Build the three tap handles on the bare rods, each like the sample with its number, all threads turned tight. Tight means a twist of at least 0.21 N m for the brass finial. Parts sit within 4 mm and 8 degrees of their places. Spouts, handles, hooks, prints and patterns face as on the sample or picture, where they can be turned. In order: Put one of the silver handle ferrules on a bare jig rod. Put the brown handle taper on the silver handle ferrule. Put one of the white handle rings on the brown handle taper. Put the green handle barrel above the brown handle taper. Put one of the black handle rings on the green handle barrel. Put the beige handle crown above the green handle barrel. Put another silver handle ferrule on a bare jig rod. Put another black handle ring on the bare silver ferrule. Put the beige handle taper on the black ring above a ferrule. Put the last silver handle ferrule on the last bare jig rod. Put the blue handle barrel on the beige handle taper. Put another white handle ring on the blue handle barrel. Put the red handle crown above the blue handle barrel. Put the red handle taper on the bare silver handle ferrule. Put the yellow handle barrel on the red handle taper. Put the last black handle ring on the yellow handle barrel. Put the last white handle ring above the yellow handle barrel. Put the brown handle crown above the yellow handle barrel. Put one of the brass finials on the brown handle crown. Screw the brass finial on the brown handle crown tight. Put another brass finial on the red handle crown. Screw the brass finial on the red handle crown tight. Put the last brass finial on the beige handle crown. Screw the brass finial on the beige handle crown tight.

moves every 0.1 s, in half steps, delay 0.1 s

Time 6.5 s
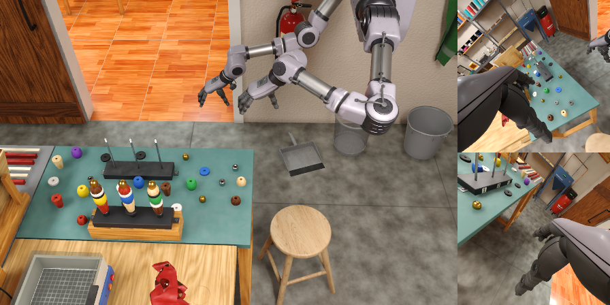C547 R466841636500600500400500506096t515488623i526605624m505606625r484606622l460602603e566775663 L513769548500600500600500494096t515512623i526395624m505394625r484394622l460398603e595729490

hold
R500494500 L500494500
R500484500e500484500 L500484500e500484500
R500474500e498470500 L500474500e500472500
R498474500e498468502 L500476500e500474500
R500488500e498484500 L500488500
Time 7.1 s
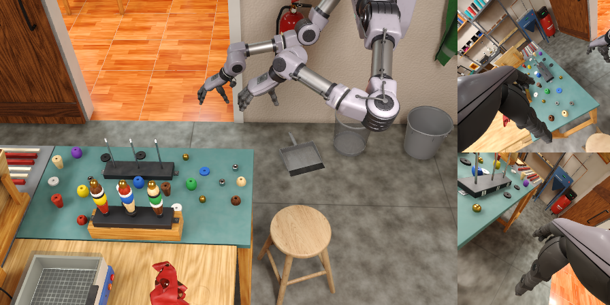C547 R466837635500600500400500506096t515488623i526605624m505606625r484606622l460602603e566772663 L512765548500600500600500494096t515512623i526395624m505394625r484394622l460398603e595726490

hold
hold
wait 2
Rm500499500
Rm500488501r501494501l500499500
Rm500457488r503467498l504482506
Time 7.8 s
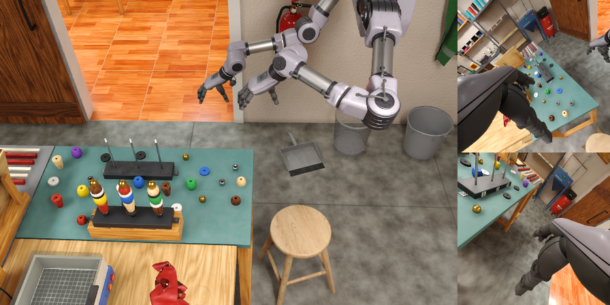C547 R466836635500600500400500506096t515488623i526605624m505606625r484606622l460602603e566769663 L513764548500600500600500494096t515512623i526395624m505394625r484394622l460398603e595724490

Rm500442464r505439474l510452499
Ri500499500m500454454r504444453l512438474
Rm500478464r502468449l508456454
Rr500492468l503482458
Ri500501500m500498493
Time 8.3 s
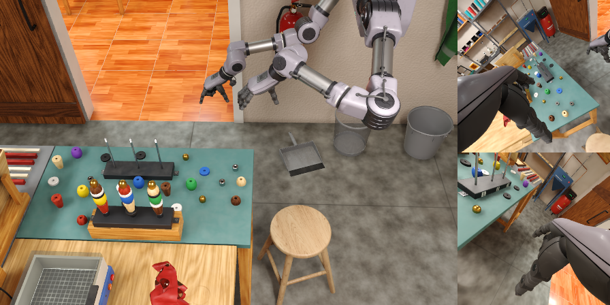C547 R466836635500600500400500506071t515488623i526604625m505544580r489540574l473537573e566770663 L513764548500600500600500494096t515512623i526395624m505394625r484394622l460398603e595724490

Rm500500495r500500496l500500493
R500500502r500500498
R498502506500502500500
R499504514498506502500
R497506524498510504500
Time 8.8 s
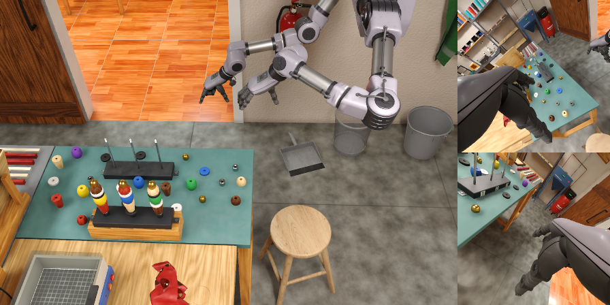C547 R466837636500600500400500507072t515488623i526605625m505544574r489540566l473537560e566770663 L512764548500600500600500494096t515512623i526395624m505394625r484394622l460398603e595724490

R496510536498516506500
R495510546497520510500
R495512556495524512500
R494512568493526514500
R495512576493530516500
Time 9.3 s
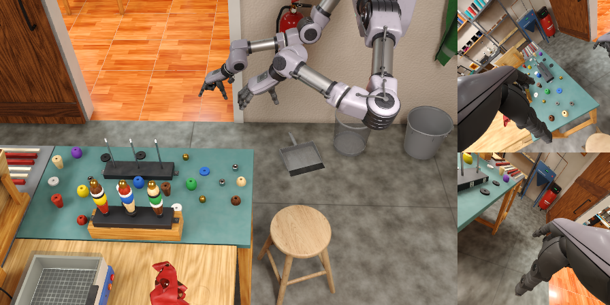C547 R464839648491600497403492525072t515488623i526605625m505544574r489540566l473537560e569773668 L513764548500600500600500494096t515512623i526395624m505394625r484394622l460398603e595724490

R497510586493532518500
R497508592491532523500
R500504600490534527500
R504500602488532531500
R508494606488530533500
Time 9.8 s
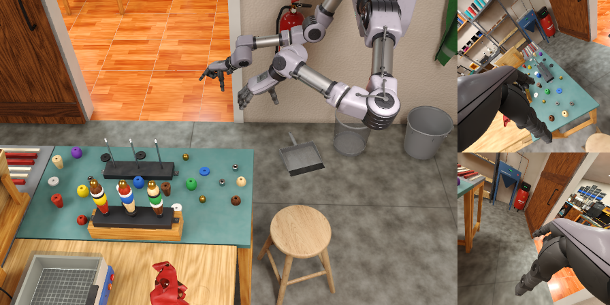C547 R463841673469595494419477553072t515488623i526605625m505544574r489540566l473537560e575778678 L512764548500600500600500494096t515512623i526395624m505394625r484394622l460398603e595724490

R513488609486530535500
R515480609484526537500
R518474603482520539500
R524466601480516541500
R527458591478512541500
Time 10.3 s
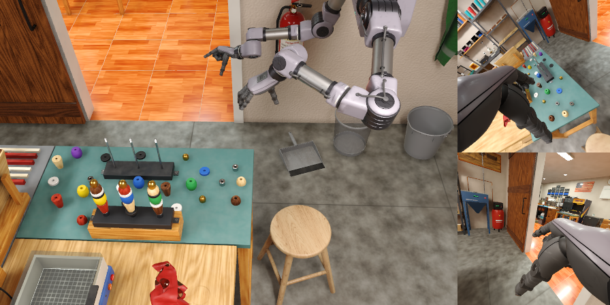C547 R465835703437577491444463574072t515488623i526605625m505544574r489540566l473537560e587782692 L512764548500600500600500494096t515512623i526395624m505394625r484394622l460398603e595724490

R525446581479504543500
R520432569479494543500
R515418549482482541500
R512402527486472541500
R510396505490460537500
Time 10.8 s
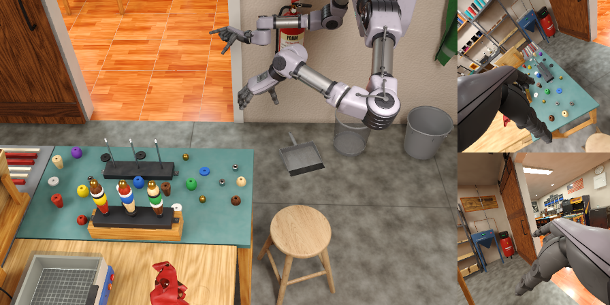C547 R470816720415545474454459579072t515488623i526605625m505544574r489540566l473537560e599783708 L512764548500600500600500494096t515512623i526395624m505394625r484394622l460398603e595724490

R511398485494450526500e523486547
R516410473497446514500e517484545
R524426467498446500500
R532442470501450488500
R537458478505456478500
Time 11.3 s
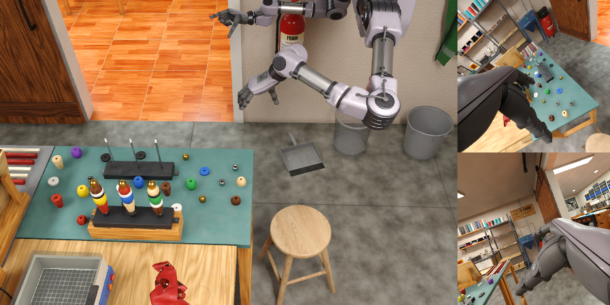C547 R476792713432532434428455553072t515488623i526605625m505544574r489540566l473537560e606778721 L513764548500600500600500494096t515512623i526395624m505394625r484394622l460398603e595724490

R539474488508464467500
R540486498510476461500
R541492510511486457500
R539494522513496457500
R534492530514504459500
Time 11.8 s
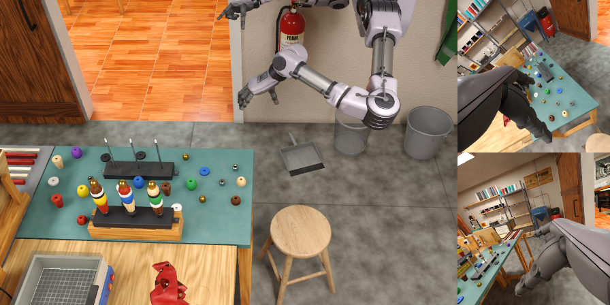C547 R488787712464556425407480530072t515488623i526605625m505544574r489540566l473537560e609772733 L513764548500600500600500494096t515512623i526395624m505394625r484394622l460398603e595724490

R532490536516512461500
R529488542516520465500
R525484543516524471500
R523480543515528475500
R521478543513528481500
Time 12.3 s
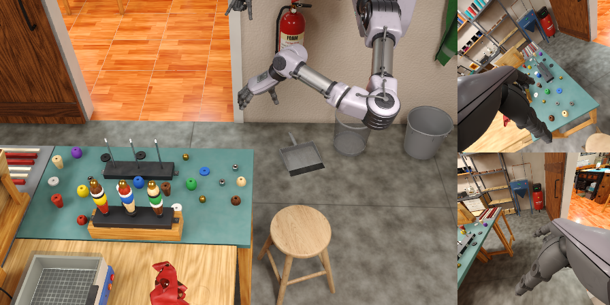C547 R496785724475576440410505544072t515488623i526605625m505544574r489540566l473537560e612766741 L512764548500600500600500494096t515512623i526395624m505394625r484394622l460398603e595724490

R520478541513528485500
R516478537511526489500
R514478531510524491500
R510480525510518493500
R507484520508514498500
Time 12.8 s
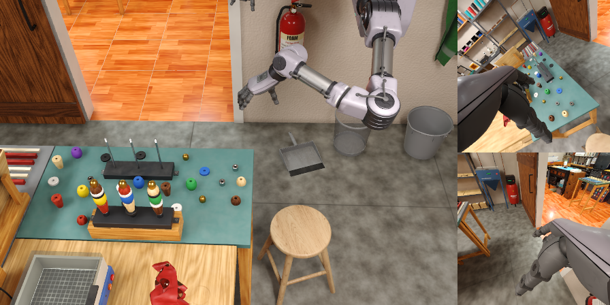C547 R501779734471585455425509565072t515488623i526605625m505544574r489540566l473537560e613761746 L513764548500600500600500494096t515512623i526395624m505394625r484394622l460398603e595724490

R505488514504512500500
R504494508
hold
hold
hold
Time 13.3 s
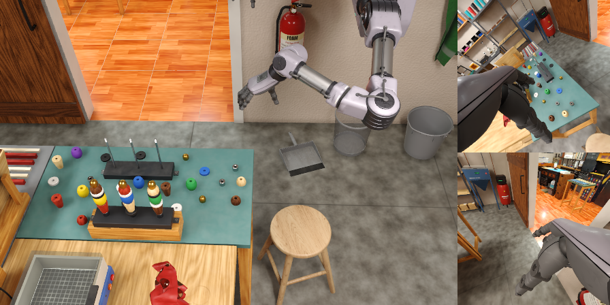C547 R502777737469586460430508571072t515488623i526605625m505544574r489540566l473537560e614759747 L513764548500600500600500494096t515512623i526395624m505394625r484394622l460398603e595724490

R509520489502498500500t500503501i500497501
R521544477502494500500t500506501i499493501
R532568464500490498500t500509501i499490501
R538578458500488500500t500511500i499490500
R541586453500488500500t500511500i499490500
R543588453500486500500t500511500i499490500
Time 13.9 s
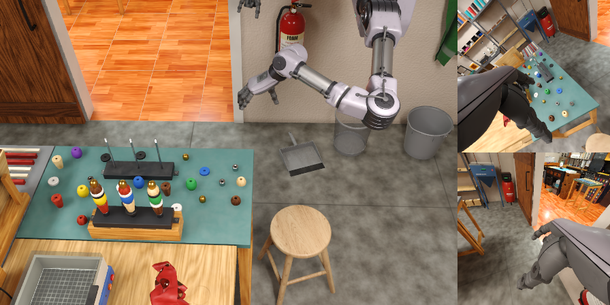C547 R508790730472586458425507566057t515497624i525595626m505544574r489540566l473537560e621767740 L512764548500600500600500494096t515512623i526395624m505394625r484394622l460398603e595724490

R543590453498486500500t500511500i499489500
R543588455500486500500t500511500i499489500
R541586455500486500500t500512500i499489500
R541586455500488500500t500506500i500494500
R541586453500488498500t500510499i499490498m500500499r500500499l500500499
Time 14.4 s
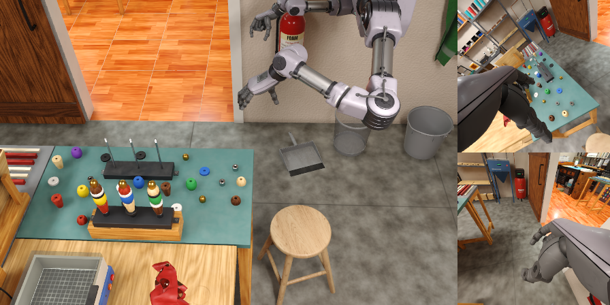C547 R520814718477586455417507556032t515514624i523578626m505544574r489540566l473537560e634776722 L512764548500600500600500494096t515512623i526395624m505394625r484394622l460398603e595724490

R541588451500486498500t500496500i500498500m500499500r500499500
R539586456500486500500t500499500i500498500m500500501r500500501
R543586455500488500500t500500501m500500501r500500501
R541584455500488500500t500510499i499491498m500500499r500501499
R539584456500488500500t502527494i498476492m500500497r500500497l500501498
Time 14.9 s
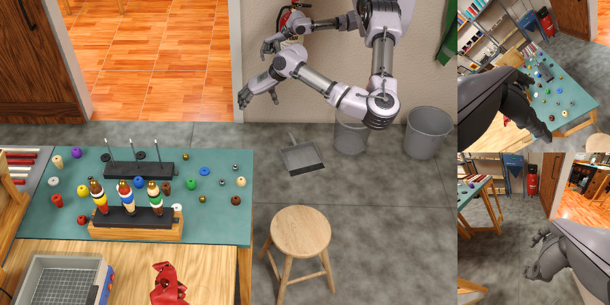C547 R532837705483587453411508545027t515517624i523573625m505543575r489540567l473537559e641781704 L513764548500600500600500494096t515512623i526395624m505394625r484394622l460398603e595724490

R536572462500488500500t500501500i500501500m500500499r500500499l500500501
R530560468500490500500m500500501r500500501l500500501
R521542479500494500500t499487503
R511524487
R504512494500498500500
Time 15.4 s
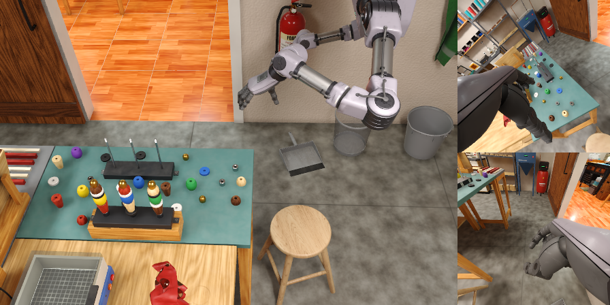C547 R541856695488587452407507537020t515522624i523571625m505543574r489540566l473537559e643782695 L513764548500600500600500494096t515512623i526395624m505394625r484394622l460398603e595724490

hold
hold
hold
hold
B501499504
B504498511
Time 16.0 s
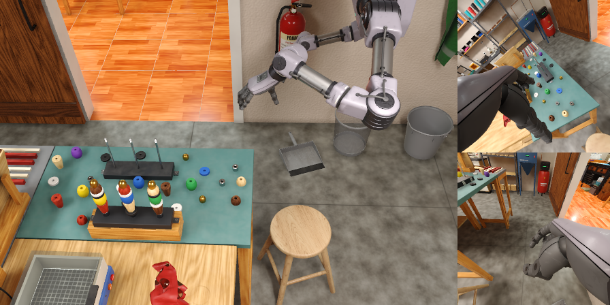C547 R541857695488587451407507536022t515521625i523572625m505543574r489540566l473537559e643782694 L513764548500600500600500494096t515512623i526395624m505394625r484394622l460398603e595724490

B508497519
R500498500 B511496527
B513495535
B515494542
B518493549
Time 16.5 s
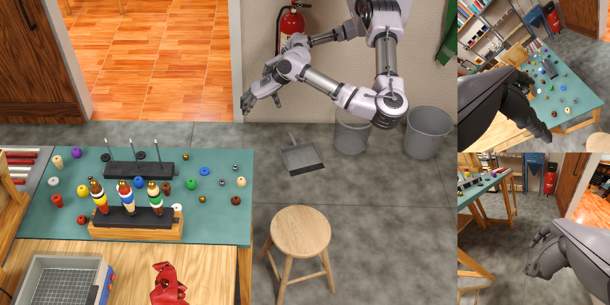C547 R532857690492587451404507528022t515521625i523572625m505543574r489540566l473537559e633782697 L515764541500600500600500502096t515512623i526395624m505394625r484394622l460398603e602724490

R498500500 B521492556
B524492561
B525491566
B527490572
B529490575
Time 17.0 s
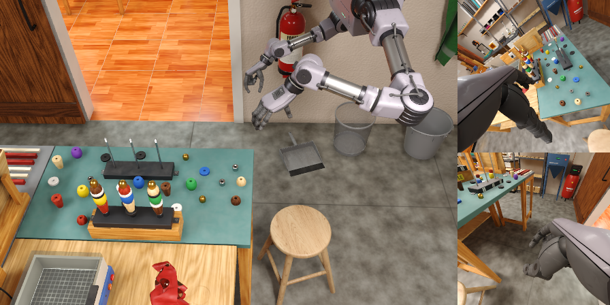C547 R509857673503587450401507507022t515521625i523572625m505543574r489540566l473537559e606782703 L524764525500600500597500524096t515512623i526395624m505394625r484394622l460398603e620724493

B530490578
B531490581
B531489582
B531489582
B532489584
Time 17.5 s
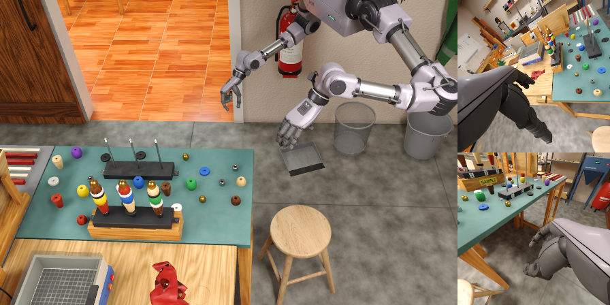C547 R484857643518587453403507477022t515521625i523572625m505543574r489540566l473537559e568782700 L542764506500600500586500551096t515512623i526395624m505394625r484394622l460398603e643724504

B531490581
B531490581
B530490579
B529490576
B527490572
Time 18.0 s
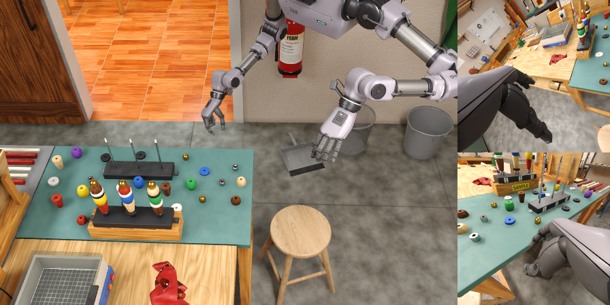C547 R468857606531587461414507449022t515521625i523572625m505543574r489540566l473537559e532782686 L566764493500600500566500575096t515512623i526395624m505394625r484394622l460398603e663724522

B526491567
B524491562
B521492556
B519493551
B516494543
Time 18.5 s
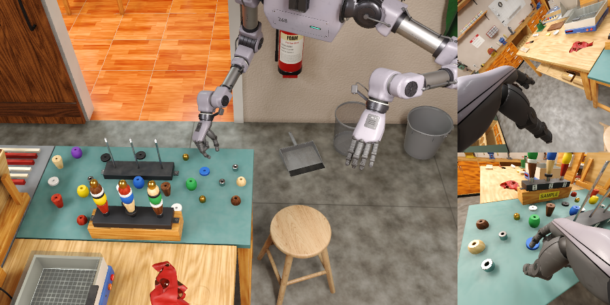C547 R464857573540587470430507429022t515521625i523572625m505543574r489540566l473537559e506782666 L587764488500600500545500589096t515512623i526395624m505394625r484394622l460398603e674724540

B513495535
B510496528
B508497521
B505498513
hold
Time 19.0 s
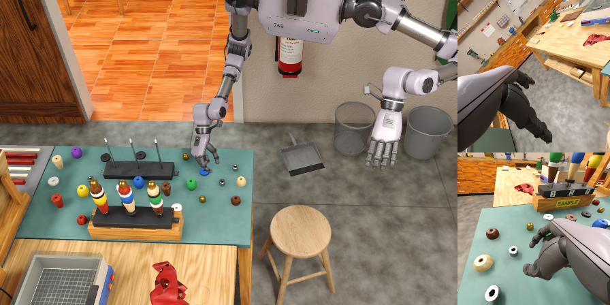C547 R466857556543587475439507421022t515521625i523572625m505543574r489540566l473537559e496782654 L599764487500600500534500594096t515512623i526395624m505394625r484394622l460398603e678724550

hold
hold
hold
hold
R502500492500498500500
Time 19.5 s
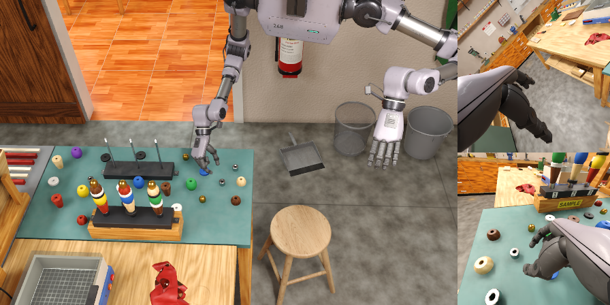C547 R466857555544587475440507420022t515521625i523572625m505543574r489540566l473537559e495782653 L599764488500600500533500594096t515512623i526395624m505394625r484394622l460398603e678724551

R501500482
R501500482500498498500
R501500490500498498500
hold
hold
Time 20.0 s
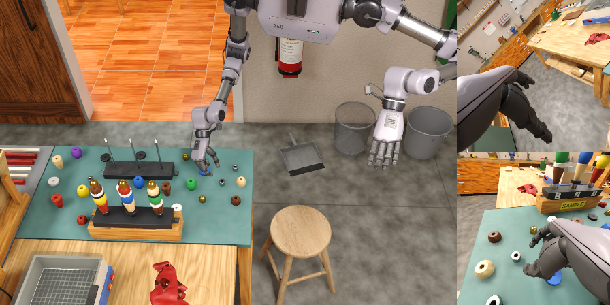C547 R466857552545586476442508419022t515521625i523572625m505543574r489540566l473537559e494783650 L599764488500600500533500594096t515512623i526395624m505394625r484394622l460398603e678724551

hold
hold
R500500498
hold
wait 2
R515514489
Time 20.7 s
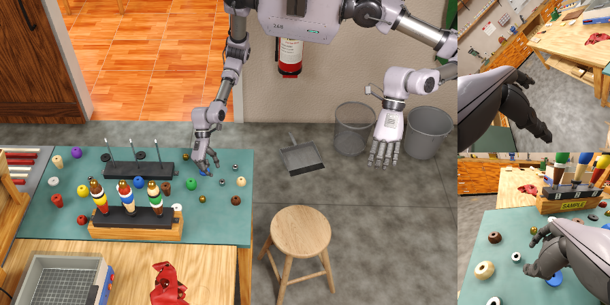C547 R466857552545586476442508419022t515521625i523572625m505543574r489540566l473537559e494783650 L599764488500600500533500594096t515512623i526395624m505394625r484394622l460398603e678724551

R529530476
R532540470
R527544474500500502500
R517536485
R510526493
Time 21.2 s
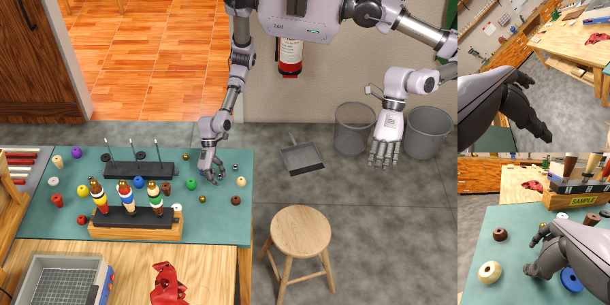C547 R473866546544586476442508419022t515521625i523572625m505543574r489540566l473537559e500786642 L599764488500600500533500594096t515512623i526395624m505394625r484394622l460398603e678724551

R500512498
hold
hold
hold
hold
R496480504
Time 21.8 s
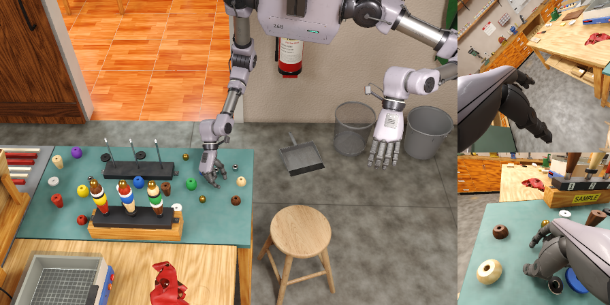C547 R473868546544586476442507419022t515521625i523572625m505543574r489540566l473537559e500786640 L599764488500600500533500594096t515512623i526395624m505394625r484394622l460398603e678724551

R492462508
R488458509500498500500
R487462509500496500500
R481474511500492500500
R475484514500490500500
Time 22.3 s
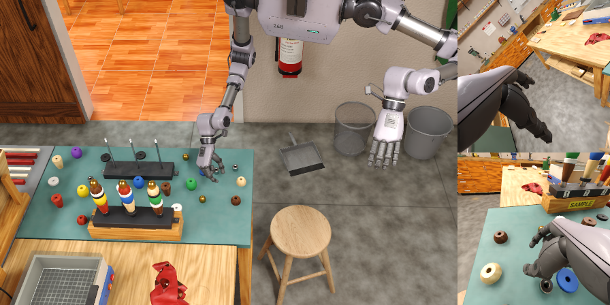C547 R471860547544587477443507418022t515521625i523572625m505543574r489540566l473537559e499785645 L599764488500600500533500594096t515512623i526395624m505394625r484394622l460398603e678724551

R477488511500490500500
R485492509500492498500
R492496504
hold
R500500500
